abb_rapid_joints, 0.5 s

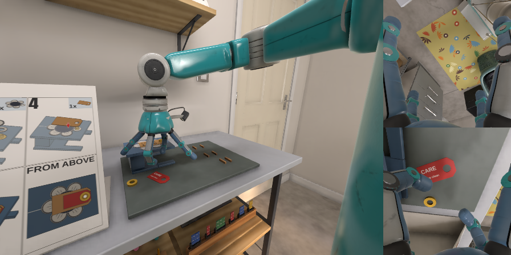R joints 85 63 -86 111 92 -76 -63, 434 -239 901, 0 -1 -100, -62 79 -1, 48, tips 0 -31 112, 93 0 111, 0 31 111, -97 0 108. L joints 92 80 -51 122 -60 106 -21, 335 278 1126, 0 -1 -100, 0 -100 1, 126, tips 0 73 123, 73 0 123, 0 -73 123, -73 0 123. Torso joints 412. Base. Head -46 13. Camera 142 -67 1060, 68 -70 -22, -71 -70 0
T_ROB_R: MoveAbsJ [85.1,63.3,-85.5,111.2,92.4,-75.9,-63.4], vmax, fine, tool0;
T_ROB_R: g_MoveTo 48.4;
T_ROB_R: Set_thumb [0.0,-31.1,111.6];
T_ROB_R: Set_index [93.4,0.0,111.1];
T_ROB_R: Set_middle [0.0,30.7,111.0];
T_ROB_R: Set_ring [-96.9,0.0,107.8];
T_ROB_L: MoveAbsJ [91.6,80.1,-51.3,122.0,-60.1,105.6,-20.9], vmax, fine, tool0;
T_ROB_L: g_MoveTo 126.1;
T_ROB_L: Set_thumb [0.0,72.7,123.1];
T_ROB_L: Set_index [72.8,0.0,123.1];
T_ROB_L: Set_middle [0.0,-72.8,123.1];
T_ROB_L: Set_ring [-72.8,0.0,123.1];
Set_torso [411.9];
Set_base [0.0,0.0,0.0];
Set_head [-45.6,12.9];

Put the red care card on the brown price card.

T_ROB_R: MoveAbsJ [83.1,63.1,-85.9,110.8,91.0,-74.1,-64.0], vmax, fine, tool0;
T_ROB_R: g_MoveTo 48.6;
T_ROB_R: Set_thumb [0.0,-31.2,111.5];
T_ROB_R: Set_index [95.8,0.0,108.7];
T_ROB_R: Set_middle [0.0,30.9,110.9];
T_ROB_R: Set_ring [-96.7,0.0,108.8];
T_ROB_L: MoveAbsJ [91.6,80.1,-51.3,122.0,-60.1,105.6,-20.8], vmax, fine, tool0;
